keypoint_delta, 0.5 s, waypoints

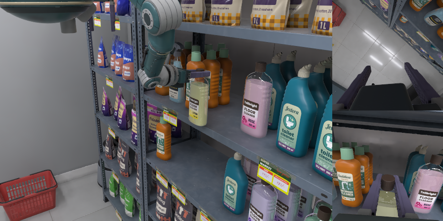R 128 236 962, 78 10 61, 62 0 -79, 26. L -254 101 1158, 0 100 0, 98 0 -21, 80. Camera 1647, 0 36 93, 100 0 0

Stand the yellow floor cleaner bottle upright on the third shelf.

R470499477516501480485501520 L500500500501500500501500500
